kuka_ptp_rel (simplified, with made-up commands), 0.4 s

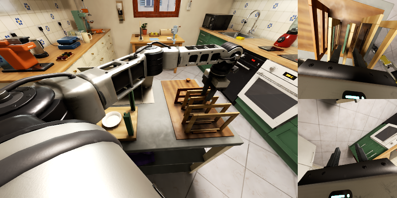R joints 130 71 -100 116 -85 99 108, 407 -331 367, 36 -11 -93, 85 45 28, 46. L joints 87 13 -85 55 -95 92 -3, 571 90 172, 0 0 -100, -71 -71 0, 36. Torso joints 472. Base. Head 42 44. Camera 101 55 509, 53 48 -69, 67 -74 0

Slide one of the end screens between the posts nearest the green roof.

L: PTP_REL {A1 -1.06, A2 -0.13, A3 -0.45, A4 -0.30, A5 -0.47, A6 -1.18, A7 -0.15}
